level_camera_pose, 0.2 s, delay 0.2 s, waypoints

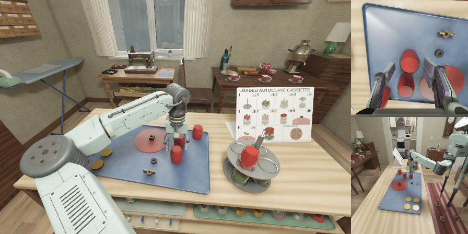R 5 456 434, 0 100 0, -100 0 4, 68. Base. Camera 558, 0 57 82, 100 0 0
R501614359500600500400500504068 B500500500

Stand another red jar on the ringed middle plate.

R501623359500600500400500505068
